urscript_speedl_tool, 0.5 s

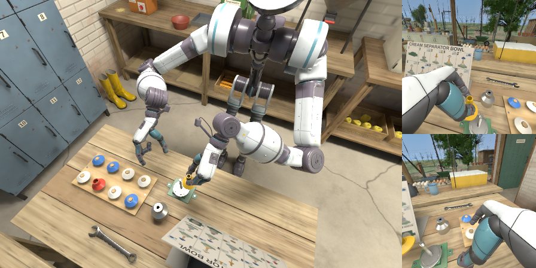R -191 748 449, 32 83 -46, -82 0 -57, 59, tips 21 4 153, 21 111 155, 9 55 92. L -28 717 333, -54 84 -3, -7 0 100, 4, tips 22 -40 153, 24 -75 155, 9 -55 79. Base. Camera 899, 2 79 61, 100 -2 0

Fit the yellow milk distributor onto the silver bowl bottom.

speedl(in_tool([0.000, 0.000, 0.000, 0.00, 0.00, 0.00]), a=5) # right
rq_move(130) # right
set_thumb([0.000, 0.000, 0.000]) # right
set_index([0.000, 0.000, 0.000]) # right
set_middle([0.000, 0.000, 0.000]) # right
speedl(in_tool([0.051, 0.026, 0.032, -0.02, 0.00, 0.05]), a=5) # left
rq_move(255) # left
set_thumb([0.000, 0.000, 0.000]) # left
set_index([0.000, 0.000, 0.000]) # left
set_middle([0.000, 0.000, 0.000]) # left
set_base([0.000, 0.000, 0.000])
